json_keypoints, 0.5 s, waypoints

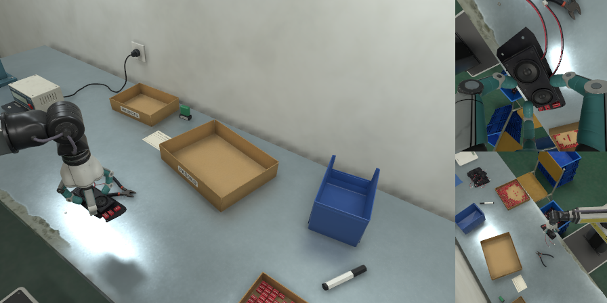R 451 -224 906, 1 0 -100, 57 -82 1, 51, tips 0 -33 136, 34 21 136, -27 9 132. Camera 175 -826 1546, 64 44 -62, 59 -81 3
{"arm": {"points": [450.6, -223.6, 1026.4, 430.9, -194.6, 906.2, 471.9, -253.1, 906.6], "thumb": [0.0, -32.6, 135.7], "index": [34.2, 21.3, 136.3], "middle": [-26.7, 9.3, 131.5]}}

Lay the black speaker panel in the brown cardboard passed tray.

{"arm": {"points": [639.9, -253.7, 1026.0, 626.9, -229.3, 905.8, 654.8, -278.4, 906.1], "thumb": [0.0, -27.3, 134.1], "index": [18.5, 11.1, 129.6], "middle": [-18.3, 10.7, 128.4]}}
